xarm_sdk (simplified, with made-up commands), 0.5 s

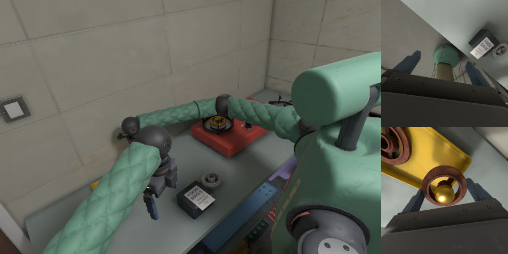R 857 -189 90, 0 -1 -100, 32 -95 1, 99. L 486 147 318, 0 0 -100, 0 -100 0, 110. Base. Camera 193 521 863, 38 -75 -54, -91 -40 -7
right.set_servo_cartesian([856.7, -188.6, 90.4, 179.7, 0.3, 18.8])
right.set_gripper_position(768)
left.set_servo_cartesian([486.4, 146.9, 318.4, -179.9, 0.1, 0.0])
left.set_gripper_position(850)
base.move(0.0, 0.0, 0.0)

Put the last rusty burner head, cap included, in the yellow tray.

right.set_servo_cartesian([878.6, -151.8, 64.9, 179.7, 0.0, 18.8])
right.set_gripper_position(691)
left.set_servo_cartesian([486.2, 147.5, 318.5, -179.9, 0.1, 0.0])
